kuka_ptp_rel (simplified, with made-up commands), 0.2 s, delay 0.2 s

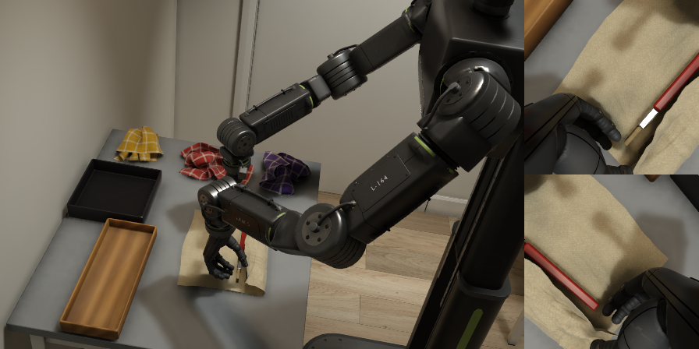R joints 36 13 -63 63 43 -79 39, 428 -67 60, -67 -5 -74, 74 5 -67, 26, tips 12 20 104, 18 58 105, 3 59 105, -11 59 102, -24 61 92. L joints 35 21 -63 67 45 -78 37, 424 119 56, -67 5 -74, -74 4 67, 26, tips 12 -20 105, 18 -59 106, 3 -58 105, -11 -59 102, -23 -61 91. Torso joints 913. Base. Camera 336 1093 1111, 5 -78 -63, -98 -15 11

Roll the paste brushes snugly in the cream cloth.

R: PTP_REL {A1 0.79, A2 3.21, A3 -4.44, A4 6.29, A5 -2.65, A6 2.97, A7 6.32}
R: GRIP(37.2)
R: SET_thumb({thumb_x -0.1, thumb_y -2.8, thumb_z 0.0})
R: SET_index({index_x 0.0, index_y 2.6, index_z 0.0})
R: SET_middle({middle_x 0.0, middle_y 3.2, middle_z 0.0})
R: SET_ring({ring_x 0.0, ring_y 2.6, ring_z 0.0})
R: SET_little({little_x 0.4, little_y 2.6, little_z 0.1})
L: PTP_REL {A1 -0.34, A2 3.97, A3 -1.74, A4 6.01, A5 -1.79, A6 3.21, A7 0.21}
L: GRIP(31.6)
L: SET_thumb({thumb_x -0.1, thumb_y 1.1, thumb_z 0.0})
L: SET_index({index_x 0.0, index_y -1.0, index_z 0.0})
L: SET_middle({middle_x 0.0, middle_y -1.3, middle_z 0.0})
L: SET_ring({ring_x 0.0, ring_y -0.9, ring_z 0.0})
L: SET_little({little_x 0.0, little_y -1.7, little_z 0.1})
